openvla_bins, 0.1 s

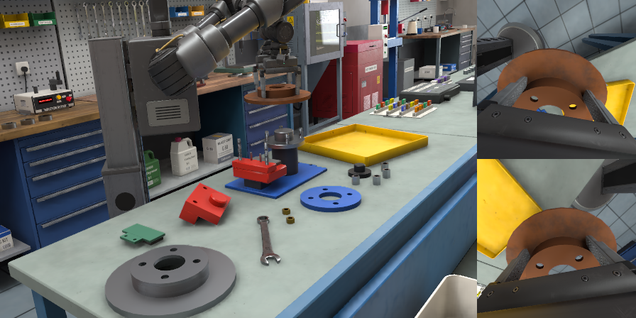R 147 -231 1649, 5 92 39, -99 11 -13, 110. L 130 -263 1750, 8 98 17, 98 -10 14, 110. Base. Camera 459, -7 -96 -29

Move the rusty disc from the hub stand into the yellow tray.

137 132 125 128 128 128 254 137 131 125 128 128 128 254 128 128 128
